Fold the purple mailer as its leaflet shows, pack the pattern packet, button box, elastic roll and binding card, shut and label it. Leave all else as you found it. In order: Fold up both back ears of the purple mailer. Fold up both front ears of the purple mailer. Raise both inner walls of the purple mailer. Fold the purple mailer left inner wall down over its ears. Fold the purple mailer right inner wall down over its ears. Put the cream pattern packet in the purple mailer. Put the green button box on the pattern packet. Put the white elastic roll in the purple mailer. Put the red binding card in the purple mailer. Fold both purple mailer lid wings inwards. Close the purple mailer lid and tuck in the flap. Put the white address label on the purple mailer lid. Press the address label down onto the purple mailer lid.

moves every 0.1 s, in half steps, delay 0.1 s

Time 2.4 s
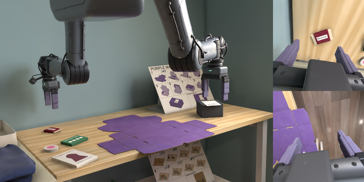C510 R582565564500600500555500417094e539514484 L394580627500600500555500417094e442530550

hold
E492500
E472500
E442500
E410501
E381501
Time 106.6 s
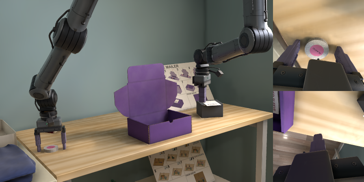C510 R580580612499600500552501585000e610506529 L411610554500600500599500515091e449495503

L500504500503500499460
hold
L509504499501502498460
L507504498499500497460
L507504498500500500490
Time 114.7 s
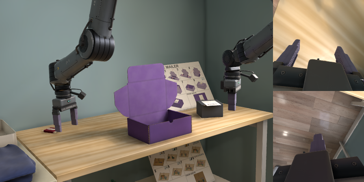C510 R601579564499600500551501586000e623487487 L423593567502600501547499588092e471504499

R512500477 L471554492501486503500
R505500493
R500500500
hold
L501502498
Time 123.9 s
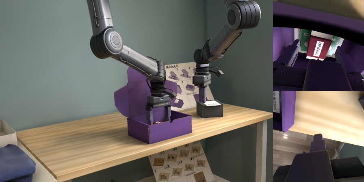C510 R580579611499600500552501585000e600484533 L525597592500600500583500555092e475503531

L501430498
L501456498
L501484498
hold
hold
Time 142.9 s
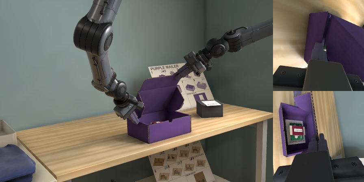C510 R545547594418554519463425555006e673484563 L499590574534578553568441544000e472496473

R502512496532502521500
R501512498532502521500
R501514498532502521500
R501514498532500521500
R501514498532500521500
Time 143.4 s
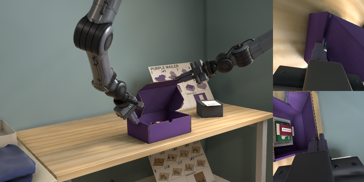C510 R547550592410530532480407530006e671488554 L499590574534578553568441544000e472496473

R500514500532500521500
R500516500530502521500
R499516502530502521500
R498514504530500521500
R498512504529500518500
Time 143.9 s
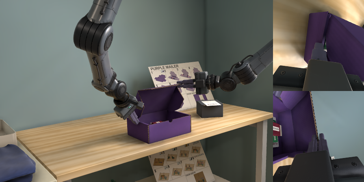C510 R547553591407504536497400505006e664493550 L499590574534578553568441544000e472496473

R498508504519500511500 L499514497
hold
hold
hold
R499498502501500503510
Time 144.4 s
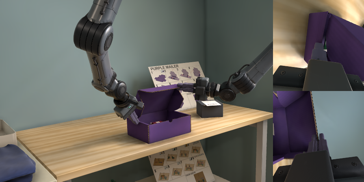C510 R547555591407492536505401491006e658497549 L499590574534578553568441544000e472496473

hold
hold
hold
R500502500
hold
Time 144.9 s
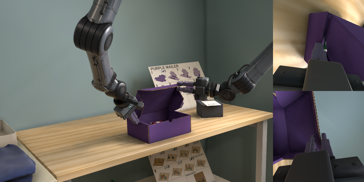C510 R547555592407491536506401491017e657497549 L499590574534578553568441544000e472496473

R519500491494500495500
R552494478482500487500
R556482469474500484500
R524464467473500483500
R485448466473500483500
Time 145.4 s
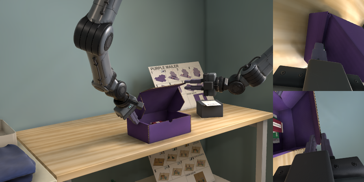C510 R555551586407507536495400507016e672488548 L499590574534578553568441544000e472496473

R464440468473500481500
R446448473473500481500
R431468482473500483500e481512513
R419488489474500484500 L499514497
R412504499476500485500
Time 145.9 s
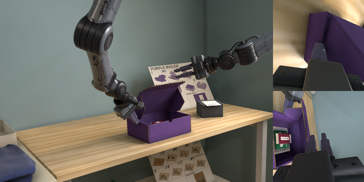C510 R541540580410529532480407530016e674486550 L499590574534578553568441544000e472496473

R431508501484500488500
R469504501
hold
hold
R502500501
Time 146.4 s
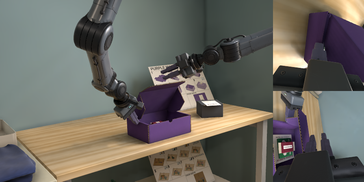C510 R530541580412538529474411539016e663493551 L499590574534578553568441544000e472496473

R504510495498500499484
R510528487
R514542480
R515548478
R514552480
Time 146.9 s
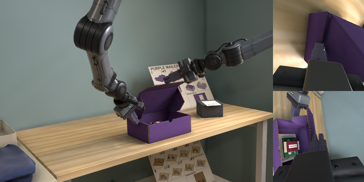C510 R532548577412539529474412539000e663493549 L499590574534578553568441544000e472496473

R512556484
R509558491500500500500
R503558497
R498560504
R495560511
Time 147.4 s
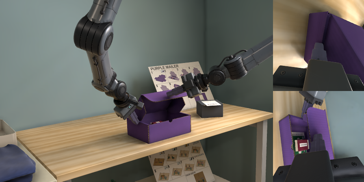C510 R534563574412538529474412539000e660495546 L499590574534578553568441544000e472496473

R491556515
R489552519
R494552513
R503556499
R510554489
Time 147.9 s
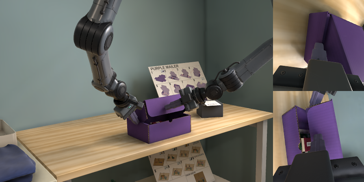C510 R533580576412538528474412539000e649500546 L499590575534578553568441544000e472496473

R509546491
R505532494
R503516499
hold
hold
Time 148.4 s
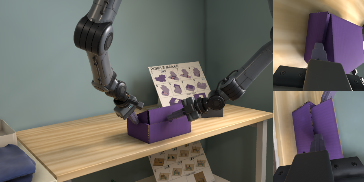C510 R534587574412538528474412539000e645502545 L499590574534578553567441544000e472496473

hold
R510492487
R527486475 L499508497
R551486484 L493474490497502507500e478488485
R573488503 L491440485496508509500
R583488516 L501434487497518512500
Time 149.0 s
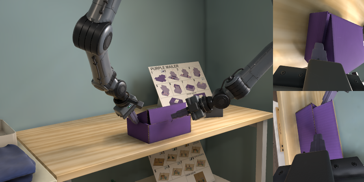C510 R542584571412539529474412539000e655498543 L498586573532580551570443544000e468494470

R586490524 L518454491495526515500
R588492525 L528466493494530517500
R580490526 L528470493493532519500
R549496514 L527470495493532519500
L534472498494530517500
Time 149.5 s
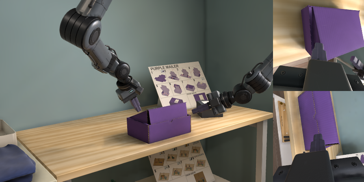C510 R563582576412539529474412539000e668491546 L503575571531586540585456528000e463491472

R497500501 L550478512496524514500
L571486528496518509500
L586496542497510505500
L585508546
L566532533
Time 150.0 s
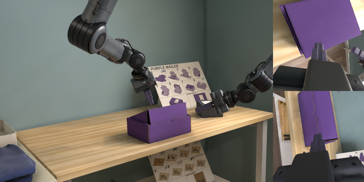C510 R565581577412539529474412539000e669490547 L519570576528591531594467512000e468496484

L543554522
L521568507
L506570501
L501556498
L496532498
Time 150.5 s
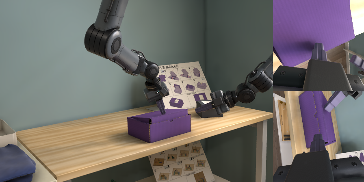C510 R565582577412539529474412539000e669490547 L530586581528591531594467512000e478501492

L489490499e487494500
L481454498
R498500499 L478438501
L482442501
L489466499
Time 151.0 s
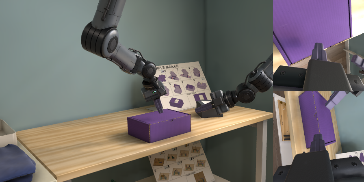C510 R565581577412539529474412539000e668490547 L526579581528591531594467512000e474499490

L496488500
hold
hold
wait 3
R498502499
hold
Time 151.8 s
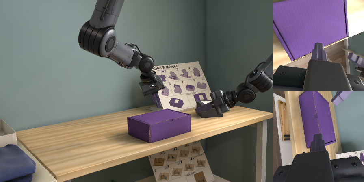C510 R565582577412539529474412539000e668491546 L525575581528591531594467512000e473498490

hold
hold
R510486520502514496540 L498498504
R522476539505530494500 L494496508
R533482553504534491500 L493496510
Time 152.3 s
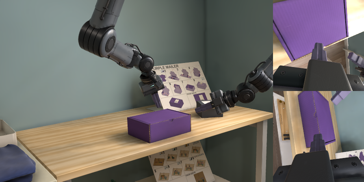C510 R566580579414539533475412540000e669490545 L525575581528591531594467512000e473498490

R539494564504534491500 L491498509
R543500573506536492500 L493496510
R542502570505536494500 L493496510
R542504570503536493500 L491496509500498500500
R543504573504536491500 L492496512
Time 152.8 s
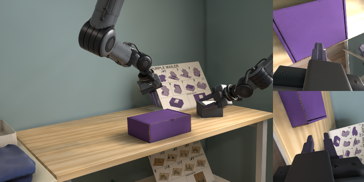C510 R577578598435543562483412543040e668491537 L522574584528591531594467512000e472498492

R544502571506536492500 L493496510
R545502569506536492500 L493496510
R545502569504536491500 L491496509
R545502569504536491500 L491494509
R545502569504536491500 L493496510500498500500
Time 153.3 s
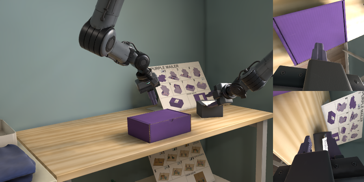C510 R590579618463544582490411544040e660495534 L520572587528591531593467513000e472498494

R546502568504534491500 L493496510
R546500568506534492500 L491496509
R544500562505534494500 L491496509
R525500536502522496500
R508500510
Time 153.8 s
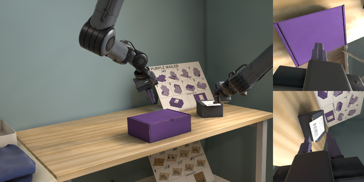C510 R601580634491542590497409542040e650500536 L518571589528591532593467513000e472498496

hold
L500500500
hold
R500500500
R499512513
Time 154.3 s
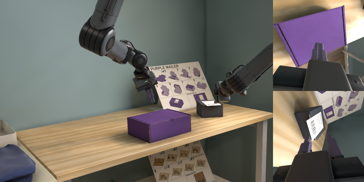C510 R602580635495542590498409542040e649501536 L518571590528591532593467513000e472498496

R497534534
R496540547
R497530545
R498522539
R498518537
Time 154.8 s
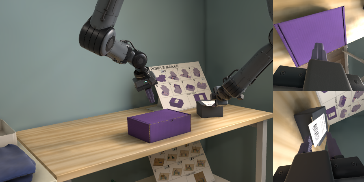C510 R601587644495542591498409542040e641503543 L518571590528591532593467513000e472498496

R498514528
R500506513
hold
hold
hold
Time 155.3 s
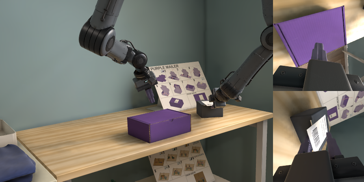C510 R601590650495542590498409542040e637504548 L518571589528591532593467513000e472498496

R500500500500500500460
hold
hold
hold
hold
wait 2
